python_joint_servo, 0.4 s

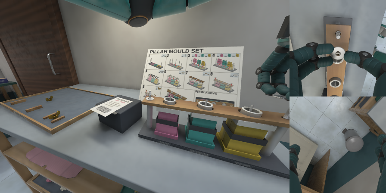R joints 98 99 -54 118 120 -107 -16, 331 -336 316, 0 0 -100, 42 91 0, 126, tips 0 -75 146, 12 74 147, -12 74 147. L joints 96 25 -61 79 -95 100 -87, 478 -32 150, -1 0 -100, -94 -35 1, 15, tips 0 18 129, 12 -14 131, -12 -14 131. Torso joints 472. Base. Head 40 22. Camera 179 59 221, 71 60 -37, 64 -76 0
right.servo_j([1.704, 1.727, -0.937, 2.062, 2.086, -1.868, -0.282])
right.gripper.move(0.126)
right.move_thumb(0.000, -0.075, 0.146)
right.move_index(0.012, 0.074, 0.147)
right.move_middle(-0.012, 0.074, 0.147)
left.servo_j([1.673, 0.438, -1.072, 1.378, -1.652, 1.750, -1.518])
left.gripper.move(0.015)
left.move_thumb(0.000, 0.018, 0.129)
left.move_index(0.012, -0.014, 0.131)
left.move_middle(-0.012, -0.014, 0.131)
torso.move(0.472)
base.move(0.000, 0.000, 0.000)
head.move(0.700, 0.382)

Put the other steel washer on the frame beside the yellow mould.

left.servo_j([1.673, 0.429, -1.074, 1.373, -1.657, 1.741, -1.515])
left.gripper.move(0.000)
left.move_thumb(0.000, 0.014, 0.127)
left.move_index(0.012, -0.011, 0.130)
left.move_middle(-0.012, -0.011, 0.130)
